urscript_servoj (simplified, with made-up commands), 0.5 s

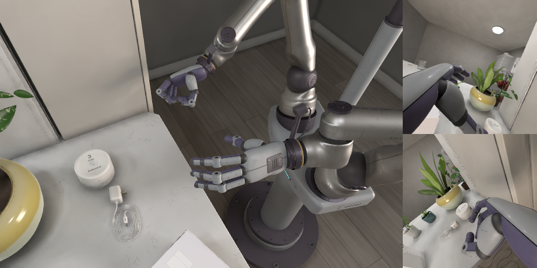R joints -23 13 114 46 -5 17, 525 -45 171, 30 85 -43, 91 -40 -15, 5, tips 17 32 113, 25 71 114, 5 36 99, -11 31 88. L joints -17 -12 119 56 -20 -14, 484 224 313, 75 -54 -38, -66 -65 -37, 106, tips 17 21 130, 30 -125 131, 6 -126 131, -19 -127 127. Camera 600 576 852, -15 -59 -79, -98 20 3
right: servoj([-0.3948, 0.2239, 1.9980, 0.7954, -0.0793, 0.2918])
right: rq_move(242)
right: set_thumb([0.017, 0.032, 0.113])
right: set_index([0.025, 0.071, 0.114])
right: set_middle([0.005, 0.036, 0.099])
right: set_ring([-0.011, 0.031, 0.088])
left: servoj([-0.3044, -0.2088, 2.0819, 0.9707, -0.3530, -0.2507])
left: rq_move(0)
left: set_thumb([0.017, 0.021, 0.130])
left: set_index([0.030, -0.125, 0.131])
left: set_middle([0.006, -0.126, 0.131])
left: set_ring([-0.019, -0.127, 0.127])

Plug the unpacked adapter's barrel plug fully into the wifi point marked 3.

right: servoj([-0.4415, 0.5196, 1.7363, 0.0079, 0.0871, 0.8382])
right: rq_move(255)
right: set_thumb([0.018, 0.034, 0.112])
right: set_index([0.025, 0.064, 0.112])
right: set_middle([0.005, 0.035, 0.097])
left: servoj([-0.0668, 0.0025, 1.8060, 0.7025, 0.0720, 0.0006])
left: set_thumb([0.017, 0.025, 0.129])
left: set_index([0.030, -0.127, 0.131])
left: set_middle([0.005, -0.127, 0.131])
left: set_ring([-0.019, -0.128, 0.127])
